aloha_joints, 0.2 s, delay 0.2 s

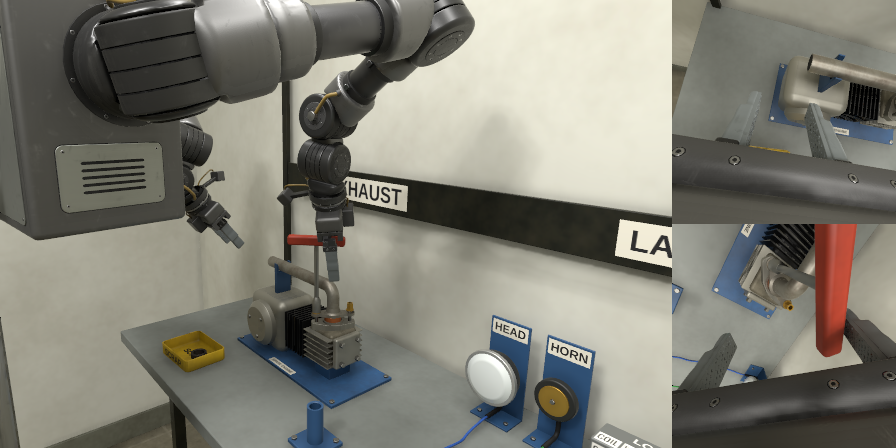R joints 106 14 -126 119 -48 -20 -124, 493 -96 286, 30 16 -94, 69 64 33, 110. L joints 94 26 -128 136 -70 -62 13, 465 218 267, 63 -7 -77, -11 -99 0, 48. Torso joints 927. Camera -176 -733 561, 71 67 -22, 69 -72 1
[1.633, 0.461, -2.236, 2.381, -1.220, -1.085, 0.227, 0.44, 1.843, 0.248, -2.207, 2.070, -0.835, -0.350, -2.167, 1.00, 0.927]

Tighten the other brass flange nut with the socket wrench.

[1.630, 0.467, -2.232, 2.380, -1.215, -1.085, 0.216, 0.44, 1.817, 0.083, -2.177, 1.808, -0.910, 0.001, -2.192, 0.74, 0.927]
